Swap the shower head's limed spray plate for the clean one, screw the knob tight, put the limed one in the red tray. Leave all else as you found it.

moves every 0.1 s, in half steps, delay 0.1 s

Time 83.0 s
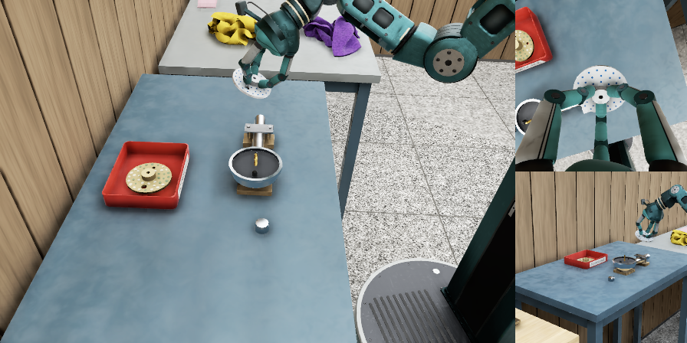C541 R503618468461591513574522563021t500481651i516509652m484509652e594590443

R502502456500492500500i481486488m519487488
R499504427500486498500i481486488m519487488
R499506404499480492500i481486488m519487488
R498510398499478484500i481486488m519487488
R500512400498480477500i481486488m519487488
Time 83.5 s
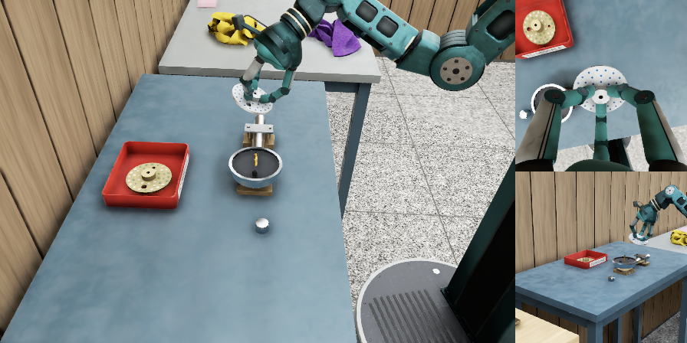C541 R503619448466594508566518573020t500481651i516509652m484509652e593591437

R499514404497480473500i481486488m519487488
R498518412496482469500i481486488m519487488
R496518420494484468500i481486488m519487488
R496516432495486471500i481486488m519487488
R499512451496488477500i481486488m519487488
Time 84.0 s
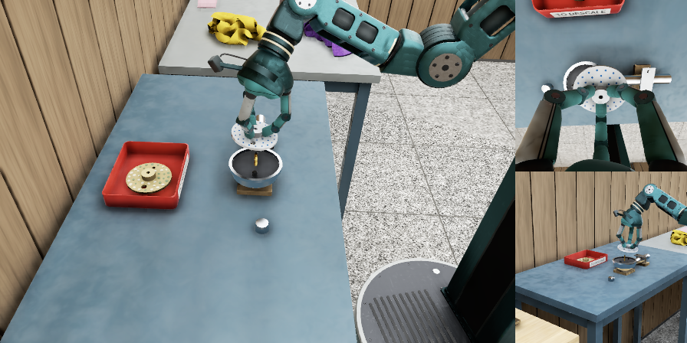C541 R503624425492600501556504583020t500481651i516509652m484509652e581585431

R500508469497492483500i481486488m519487488
R501504486i481486488m519487488
Ri481486488m519487488
Ri481486488m519486488
R500498502498500500500i481486488m519486488
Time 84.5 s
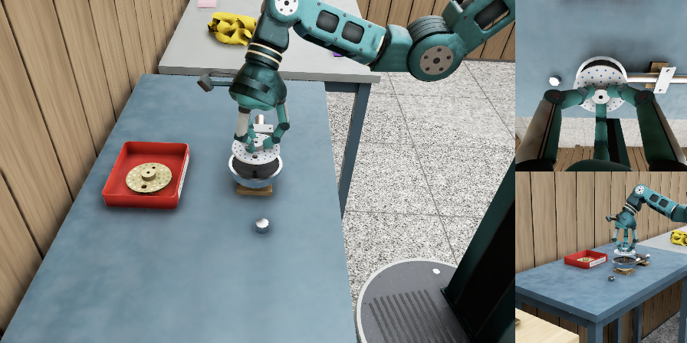C541 R503625420500600500553500585020t500481651i516509652m484509652e577582430

Ri482486488m519486488
Ri482486488m519486488
Ri482486488m519486488
Ri482486488m519486488
Ri482486488m519486488
Ri482486488m519486488
R500502500502500500500i482486488m519486488
R500504500i482486488m519486488
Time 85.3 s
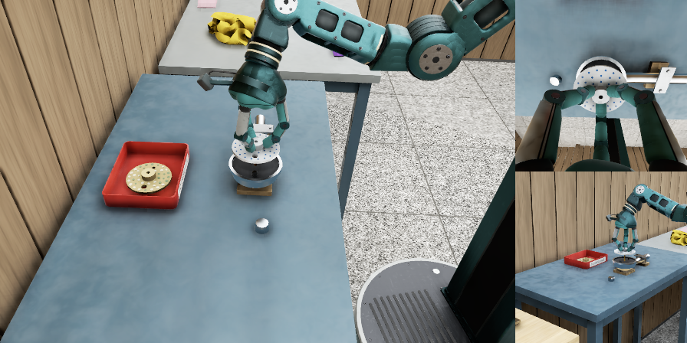C541 R503625421500600499553501585020t500481651i516509651m484509652e577582430

R500506500502500498500i482485488m519486488
R500510500i482485488m519486488
R500510500i482485488m519486488
R500510500i482485488m518486488
R500510500i482485488m518486488
